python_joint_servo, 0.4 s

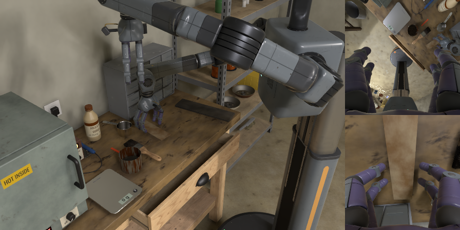R joints 20 53 -27 85 -124 85 152, 578 -383 909, 0 0 -100, 77 64 0, 81, tips 22 -50 176, 22 50 176, -22 50 176, -22 -50 176. L joints 124 21 -107 70 -59 97 -43, 617 -3 1407, 0 0 -100, 0 -100 0, 151, tips 22 88 176, 22 -88 176, -22 -88 176, -22 88 176. Torso joints 813. Camera 583 1065 1889, -7 -84 -54, -99 10 -2
right.servo_j([0.357, 0.934, -0.473, 1.485, -2.161, 1.492, 2.652])
right.gripper.move(0.081)
right.move_thumb(0.022, -0.050, 0.176)
right.move_index(0.022, 0.050, 0.176)
right.move_middle(-0.022, 0.050, 0.176)
right.move_ring(-0.022, -0.050, 0.176)
left.servo_j([2.159, 0.358, -1.869, 1.220, -1.034, 1.694, -0.758])
left.gripper.move(0.151)
left.move_thumb(0.022, 0.088, 0.176)
left.move_index(0.022, -0.088, 0.176)
left.move_middle(-0.022, -0.088, 0.176)
left.move_ring(-0.022, 0.088, 0.176)
torso.move(0.813)

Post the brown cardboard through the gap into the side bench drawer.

right.servo_j([0.347, 0.928, -0.475, 1.472, -2.161, 1.469, 2.644])
right.gripper.move(0.082)
right.move_thumb(0.022, -0.051, 0.176)
